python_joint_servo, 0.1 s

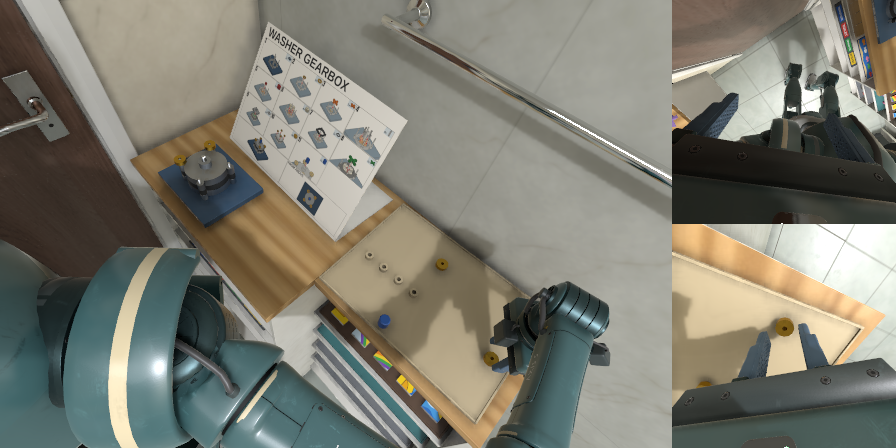R joints 102 126 -105 87 -96 84 -117, 112 -687 48, 1 1 -100, -98 19 -1, 37. L joints 167 54 -110 110 -33 115 -119, 241 243 453, 0 0 -100, 0 -100 0, 110. Torso joints 373. Base. Camera -56 -344 679, 57 -7 -82, -2 -100 8
right.servo_j([1.784, 2.205, -1.833, 1.523, -1.681, 1.474, -2.037])
right.gripper.move(0.037)
left.servo_j([2.906, 0.942, -1.925, 1.912, -0.575, 2.012, -2.077])
left.gripper.move(0.110)
torso.move(0.373)
base.move(0.000, 0.000, 0.000)

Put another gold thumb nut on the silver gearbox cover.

right.servo_j([1.786, 2.208, -1.858, 1.527, -1.690, 1.446, -2.032])
